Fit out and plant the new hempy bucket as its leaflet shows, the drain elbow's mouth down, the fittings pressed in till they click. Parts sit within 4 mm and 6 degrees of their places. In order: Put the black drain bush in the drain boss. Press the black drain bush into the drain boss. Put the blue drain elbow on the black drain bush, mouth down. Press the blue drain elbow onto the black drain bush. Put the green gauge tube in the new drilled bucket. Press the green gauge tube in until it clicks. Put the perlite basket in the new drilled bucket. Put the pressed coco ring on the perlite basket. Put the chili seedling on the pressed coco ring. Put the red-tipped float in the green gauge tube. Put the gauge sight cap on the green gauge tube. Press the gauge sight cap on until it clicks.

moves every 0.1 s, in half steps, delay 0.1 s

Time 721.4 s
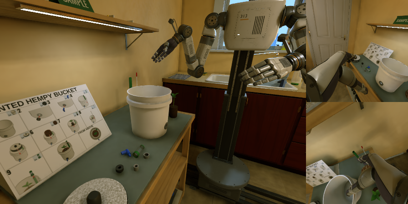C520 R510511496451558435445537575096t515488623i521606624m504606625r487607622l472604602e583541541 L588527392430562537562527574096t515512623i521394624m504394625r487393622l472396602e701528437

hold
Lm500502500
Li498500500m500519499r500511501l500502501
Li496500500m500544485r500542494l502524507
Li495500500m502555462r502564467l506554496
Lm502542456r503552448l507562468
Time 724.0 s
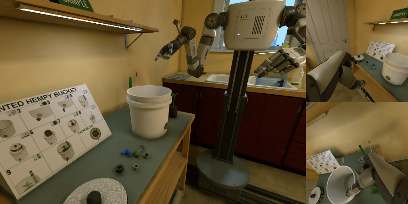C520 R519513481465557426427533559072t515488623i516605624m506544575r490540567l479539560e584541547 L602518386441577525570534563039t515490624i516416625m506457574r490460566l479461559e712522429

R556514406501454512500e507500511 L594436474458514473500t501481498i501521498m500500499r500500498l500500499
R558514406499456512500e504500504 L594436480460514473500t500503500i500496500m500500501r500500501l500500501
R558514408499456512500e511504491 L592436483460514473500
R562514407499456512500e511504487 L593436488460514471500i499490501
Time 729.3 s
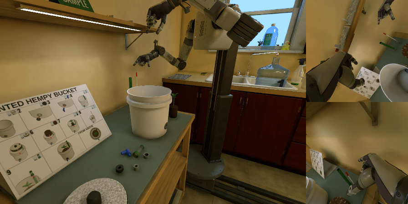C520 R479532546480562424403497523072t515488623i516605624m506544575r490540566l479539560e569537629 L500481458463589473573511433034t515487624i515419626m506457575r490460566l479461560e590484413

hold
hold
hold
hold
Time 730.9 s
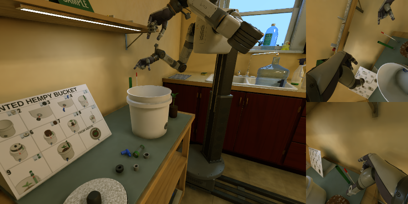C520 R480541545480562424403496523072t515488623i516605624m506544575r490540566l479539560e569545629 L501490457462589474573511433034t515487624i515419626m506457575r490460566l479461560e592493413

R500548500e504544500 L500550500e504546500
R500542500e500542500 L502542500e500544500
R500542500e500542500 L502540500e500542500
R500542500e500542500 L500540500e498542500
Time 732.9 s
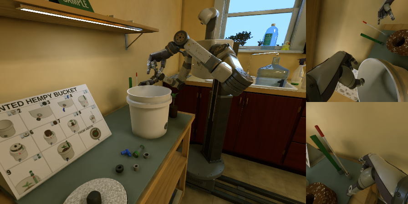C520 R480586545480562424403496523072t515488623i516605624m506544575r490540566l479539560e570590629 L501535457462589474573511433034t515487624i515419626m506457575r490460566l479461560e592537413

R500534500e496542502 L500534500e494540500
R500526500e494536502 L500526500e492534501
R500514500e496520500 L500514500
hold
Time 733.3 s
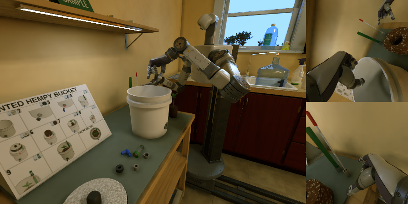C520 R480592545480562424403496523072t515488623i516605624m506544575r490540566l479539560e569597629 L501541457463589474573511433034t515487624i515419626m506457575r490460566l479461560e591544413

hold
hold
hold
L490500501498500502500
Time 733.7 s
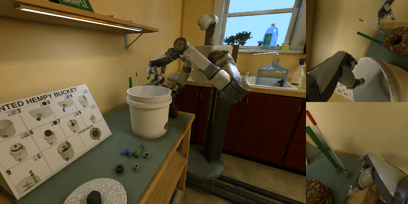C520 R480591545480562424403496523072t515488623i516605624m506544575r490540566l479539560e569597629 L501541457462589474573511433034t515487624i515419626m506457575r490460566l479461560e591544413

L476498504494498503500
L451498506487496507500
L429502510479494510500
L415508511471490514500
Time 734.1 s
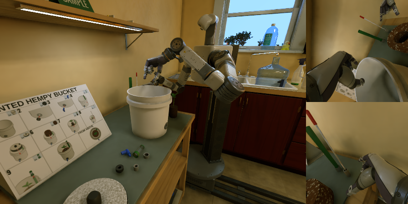C520 R480591545480562425403496523072t515488623i516605624m506544575r490540566l479539560e569597629 L492540458459584465575509434034t515487624i515419626m506457575r490460566l479461560e582546417

L415514513467490515500
L429522512465490515500
L445526512469492514500
L467524507477494510500
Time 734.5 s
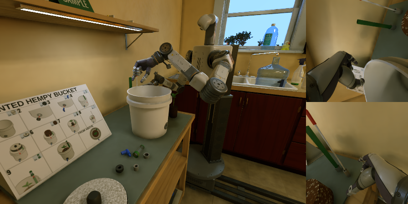C520 R480592545480562425403496523072t515488623i516605624m506544575r490540566l479539560e569597629 L477544460455570444579501438034t515487624i515419626m506457575r490460566l479461560e570549424

L484518505487498507500
hold
L498502500498500502500
L500500500
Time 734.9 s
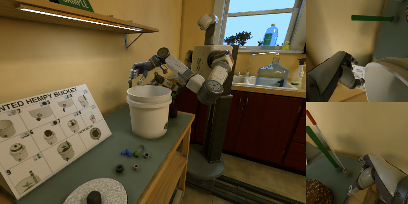C520 R480591545480562424403496523072t515488623i516605624m506544575r490540566l479539560e569597629 L475546460453565440579500439034t515487624i515419626m506457575r490460566l479461560e569550425

hold
hold
L500504500t500494500i500505500
L500512500
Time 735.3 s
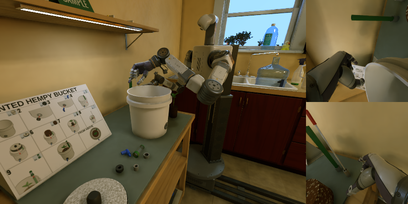C520 R480591545480562424403496523072t515488623i516605624m506544575r490540566l479539560e569597629 L474546460453565440579500439033t515486624i515420626m506457575r490460566l479461560e569550425

L500522500500500498500i500505500
L500530498t500496500i500505500
L500532498t500497500i500506500
L502530500t500497500i500506500
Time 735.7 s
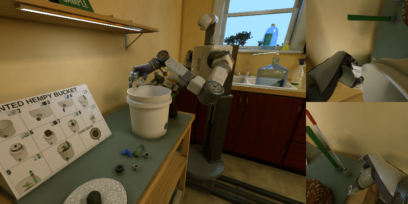C520 R480592545480562424403496523072t515488623i516605624m506544575r490540566l479539560e569597629 L474551460454565440579499439023t515480624i515427626m506457574r490460566l479461560e571552425

L502522500t500497500i500506500
L500516500t500496500i500506500
Li500506500
Lt500496500i500506500
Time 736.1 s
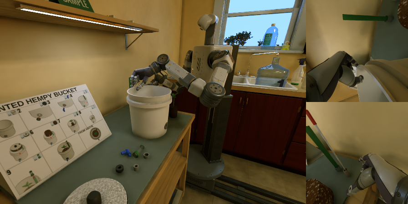C520 R480591545480562424403496523072t515488623i516605624m506544575r490540566l479539560e569597629 L475555460454565440579500439016t515476624i515434626m506457574r490460566l479461560e572554425

Lt500496500i500506500
Lt499496500i500506500
Lt500496500i501507500
Lt500496500i501507500
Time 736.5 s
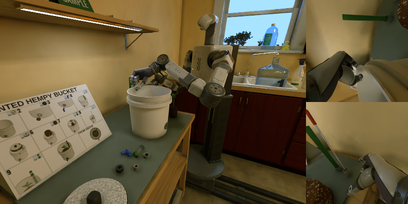C520 R480591545480562424403496523072t515488623i516605624m506544575r490540566l479539560e569597629 L475555460454565440579500439008t515472624i516441626m506457574r490460566l479461560e572554425

Lt500496500i501507500
Lt500496500i501506499
Lt500495500
Lt500495500i500502499
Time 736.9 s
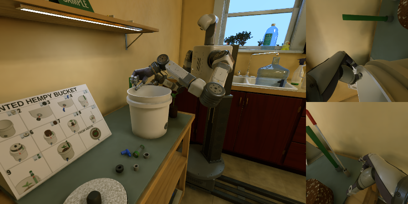C520 R480592545480562424403496523072t515488623i516605624m506544575r490540566l479539560e569597629 L474555460454565440579500439001t515468624i517447626m506457574r490460566l479461560e572554425

Lt500495500
Lt500495500
Lt500495500
Lt500496498i501505498m500500499r500500499
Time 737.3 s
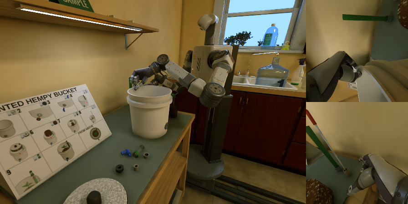C520 R480591545480562424403496523072t515488623i516605624m506544575r490540566l479539560e569597629 L475555460454565440579500439000t515462625i516447626m506457575r490460566l479461560e572554425

Lt501489496i502513495m500500497r500500497l500500498
Lt502483492i504519491l501500497
Lt502482493i504519492m500500497r500500497
Lm500500497r500500497l501499497
Lm500500497r500500497
L500500500500500502500m500500497r500500497l500500498
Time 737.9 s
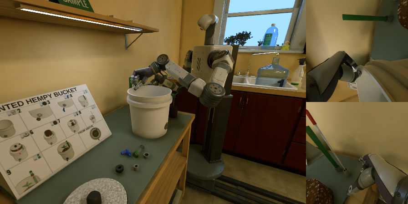C520 R480592545480562424403496523072t515488623i516605624m506544575r490540566l479539560e569597629 L474555460454565440579500439000t516461624i517449625m506456569r490460562l479460556e572554425

Lm500500497r500500497l500500498
hold
Lm500500497r500499497l500499498
hold
Lm500500497l500499498
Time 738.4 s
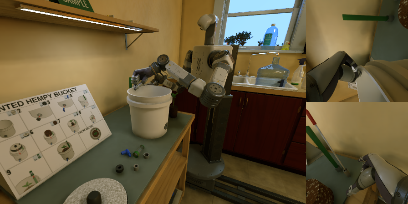C520 R480592545480562424403496523072t515488623i516605624m506544575r490540566l479539560e569597629 L474555460453565440579500439000t516461624i517449625m506456565r491459557l479460553e572554425

Lm500499498r499499499
hold
L502500500500504500500
L504500502500508500500m500499499r500499499l500499499
L510500503500516498500
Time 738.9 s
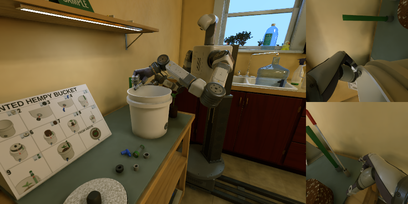C520 R480592545480562424403496523072t515488623i516605624m506544575r490540566l479539560e569597629 L475555460452565441578500437000t516461624i517449625m506455563r490458557l478459551e573554424

L512500505500524498500
L513500507500530500500
L515500509502536500500
L517500507500538500500
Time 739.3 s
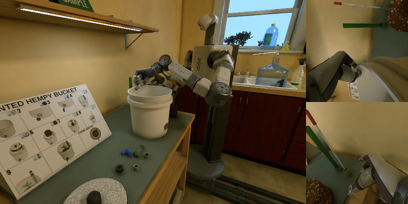C520 R480592545480562424403496523072t515488623i516605624m506544575r490540566l479539560e569597629 L477555462443565450566500425000t516461624i517449625m506455563r490458556l478458551e577552421

L517500507500538500500
L517502507500538500500t501483493i504519491r500499500
L517502507502536498500
L518500505500538498500
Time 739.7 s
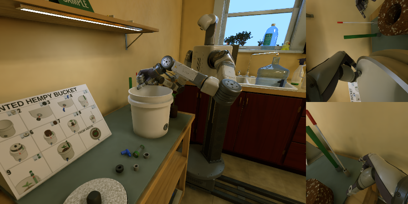C520 R480591545480562424403496523072t515488623i516605624m506544575r490540566l479539560e569597629 L480555464431565469541500409000t516461624i517448625m506455563r490457556l478458551e587547415

L519500508500538500500
L521500508500534500500
L521500508502528500500t499484494
L516500505502520500500
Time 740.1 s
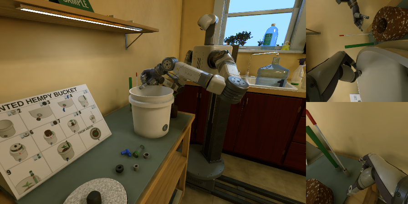C520 R480592545480562424403496523072t515488623i516605624m506544575r490540566l479539560e569597629 L484555466426565484521500402000t517460623i516448626m506455563r490457556l478458551e590544413

L510500505500514500500
L504500502
hold
hold
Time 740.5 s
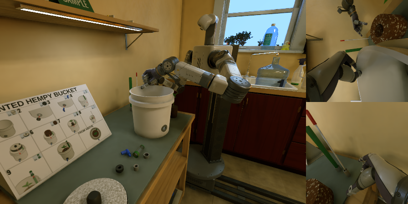C520 R480592545480562424403496523072t515488623i516605624m506544575r490540566l479539560e569597629 L486555467425565490513500401000t517461624i516448625m506455563r490457556l478458551e592544413

R500496498498496502500t500511501i500489501 Lt499492497i502511496
R500490496496492506500t500514503i500487503m500500498r500500499l500500499 Lt500501500i500501500
R501478492493486511500t500502501i500495501m500500499l500501500 Lt500502500i500498500
R501468490489480515500t500506501i500494501 Lt500504500i500496499
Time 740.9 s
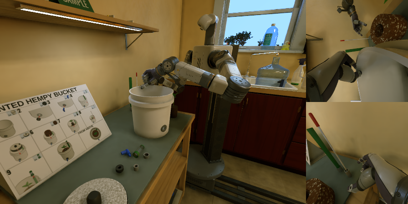C520 R480589544482560422402493518056t515498625i516595626m506544573r490540566l479539559e568596631 L485555467425565490513500401000t517462624i516446626m506455562r490457556l478458551e592544413

R507458487486474519500t501528500i501471499m500500498r500500498l500500499 Lt500511500i499488499m500500502r500501502l500501501
R513452485484472521500t500502499i500499499m500500501r500500501l500499500 Lt499520500i499479498m500503504r500500504l501502505
R523444484482470521500t500499499i500501499r500500501 L500490500t499513501i499484500m500501505r500501504l500501504
R529438484480470522500t499486498i499517499r500500501 L500478500i499493500m500501507r500502507l501502504
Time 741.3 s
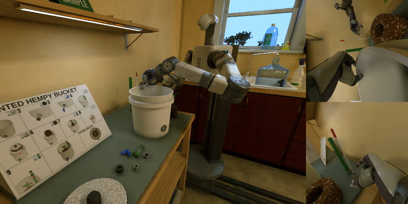C520 R483579541490549413402480500045t515506625i516587626m506544574r490540566l478539559e564590640 L485554467425565490513500401021t516478624i515429624m506457566r490458560l478460554e592544413

R539436485482470523500t500494499 L498458496500498500500t499499500m500500506r500502505l500501504
R545432484484472525500 L497442486502494500500m500500506r500501504l501501504
R552426476486472527500 L495432465502490500500m500500502r500500502
R553426466490474527500 L494436445502484500500m500500502
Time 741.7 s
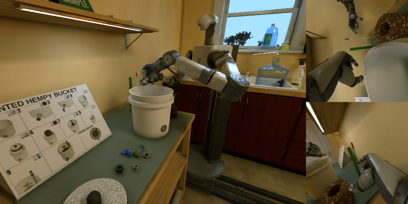C520 R491567537499539408407465486054t515500624i515594626m506544574r490540566l478539559e560584648 L485545465425565489515501401020t515478624i515428625m506457573r490460565l479461558e590542413

R542430447500480526500 L492446421502480502500r500500501l500500501
R526444426508486523500 L492462403500478502500
R502466406517492515500e431514412 L491480391498480502500
R480490396523498510500e429512392 L489498389498480502500
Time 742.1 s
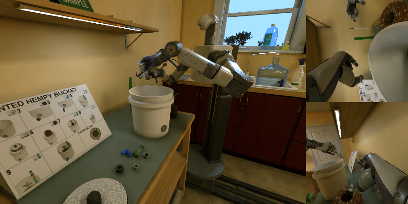C520 R498553523504542409418450472054t515500624i515594626m506544574r490540566l478539559e548582640 L483535446427565478530501405020t515477624i515428625m506457574r490459566l479461559e593536411

R465514393526504502500e437510383 L487514389496480502500
R460530394524506498500 L487524391496480502500
R460542398523504492500 L489534393496480502500
R462550403523504490500 L488542397496480502500
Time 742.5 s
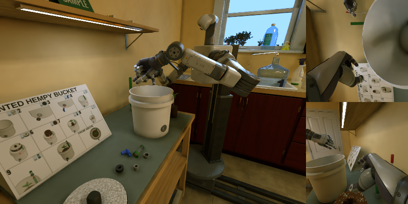C520 R491559501503557418417456466054t515500624i515594626m506544574r490540566l478539559e536583617 L481539423430563467543500410020t515477624i515428625m506457574r490459566l479461559e598535410

R464560405523502486500 L488550399496478502500
R467566407523500484500 L486556403496478502500e512502499
R471572413522496482500 L487564409496478502500e506506500
R475578418520492478500 L487570411498476504500
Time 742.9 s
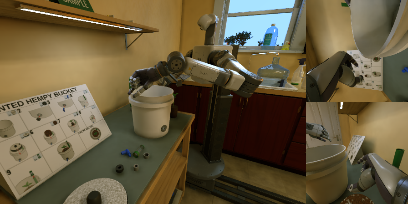C520 R484572483511569428413471459054t515500624i515594626m506544574r490540566l478539559e530579598 L478550402436562455556498417020t515477624i515428625m506457574r490459566l479461559e600536409

R478582428518488475500 L485576416498476504500
R483580438516486473500 L484580422498476502500
R490572453514484475500e476456450 L486586427498474502500
R494558469510484479500e473454464 L485590433498472502500
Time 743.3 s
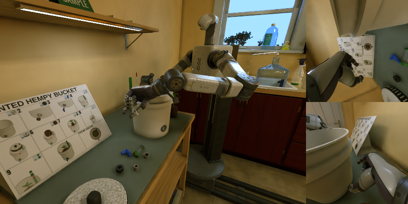C520 R482589470531573439415493448054t515500624i515594626m506544574r490540566l478539559e525570585 L475567385443560443570498428020t515477624i515428625m506457574r490459566l479461559e597542411

R495536486505488486500e480464480 L485592441498472504500
R497518494503492492500e489480487 L484594447498474504500
R498506498e494490496 L486592453500474502500
R500502500500500498500 L487586459500476502500
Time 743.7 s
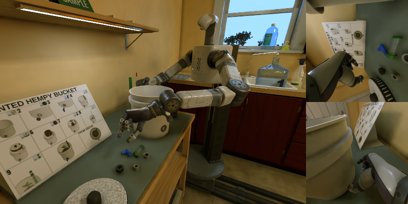C520 R482594468540572444418500442054t515500624i515594626m506544574r490540566l478539559e522565582 L473586372454559433582499443020t515477624i515428625m506457574r490459566l479461559e591550415

R500500500 L488568471500480502500
L492556479500484502500
L495534488500490502500
L497520494500494500500
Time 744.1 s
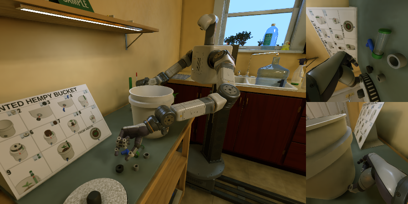C520 R481594467540572443418500442054t515500624i515594626m506544574r490540566l478539559e522565582 L471598367461558429588500453020t515477624i515428625m506457574r490459566l479461559e585555419

L498508498
hold
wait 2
L498504498t500509500i500492500
L498510496
